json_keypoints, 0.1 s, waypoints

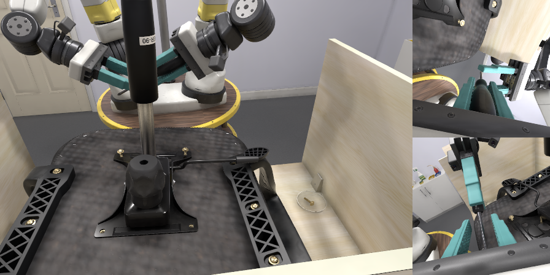R 411 -66 378, 12 89 -45, 97 -21 -16, 40. L 423 -27 398, -25 -83 -50, 2 -52 85, 27. Camera 1071 21 645, -82 10 -56, 13 99 -2
{"right": {"points": [396.4, -172.7, 431.4, 381.5, -60.1, 382.2, 439.7, -72.7, 372.8]}, "left": {"points": [453.7, 72.4, 457.7, 423.7, -39.3, 417.9, 422.6, -14.6, 377.6]}}

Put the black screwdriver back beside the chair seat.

{"right": {"points": [395.8, -173.6, 430.8, 401.3, -65.0, 379.1, 420.9, -69.3, 376.1]}, "left": {"points": [453.8, 71.8, 457.5, 423.5, -32.7, 405.9, 423.0, -22.3, 388.9]}}
